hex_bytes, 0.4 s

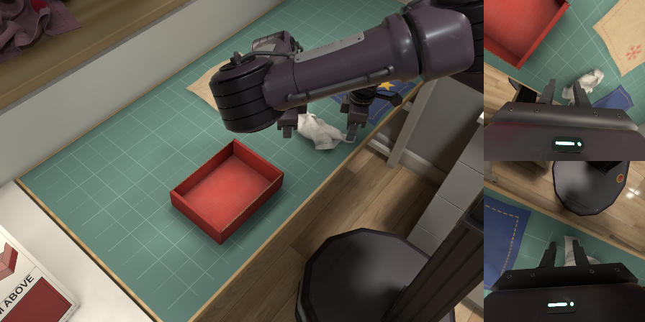R 330 963 857, 0 100 -3, -20 -3 -98, 32. L 136 854 773, 11 98 18, 2 -19 98, 35. Base. Camera 979, 2 79 61, 100 -3 0

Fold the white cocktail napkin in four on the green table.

7FC81D846800800800B4F800800800800800800ADC800800800
